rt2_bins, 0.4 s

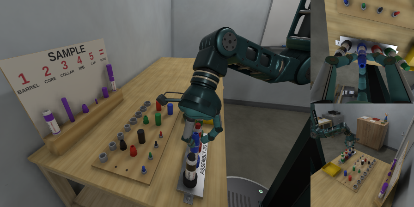R 313 199 110, 0 -1 -100, -32 -95 1, 27, tips 0 -23 151, 18 11 152, -18 10 151. Base. Camera 289 520 406, 35 -79 -50, -93 -36 -6

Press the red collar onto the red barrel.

0 128 128 133 128 128 128 202 128 130 129 126 127 129 129 126 129 128 128 128
